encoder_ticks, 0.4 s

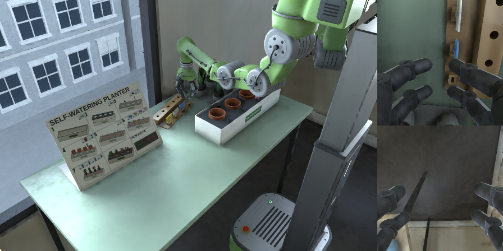R joints 66 -18 80 53 115 153 50, 249 -569 1000, -1 -1 -100, 100 0 -1, 77, tips 18 -46 147, 18 47 147, -18 47 147, -18 -47 147. L joints -11 22 38 39 137 124 -20, 603 98 913, -2 0 -100, 98 22 -1, 17, tips 19 16 146, 18 -17 146, -18 -17 146, -18 17 146. Torso joints 777. Base. Camera -309 1069 1744, 54 -58 -61, -73 -68 0
2794,1842,2960,2650,3362,3785,2620,77,18,-46,147,18,47,147,-18,47,147,-18,-47,147,1927,2297,2481,2492,3607,3458,1822,17,19,16,146,18,-17,146,-18,-17,146,-18,17,146,777,0,0,2048

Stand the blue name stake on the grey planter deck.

2795,1842,2961,2649,3362,3785,2619,77,18,-47,147,18,47,147,-18,47,147,-18,-46,147,1951,2372,2383,2458,3661,3360,1867,17,19,17,146,18,-17,146,-18,-16,146,-18,17,146,777,0,0,2048
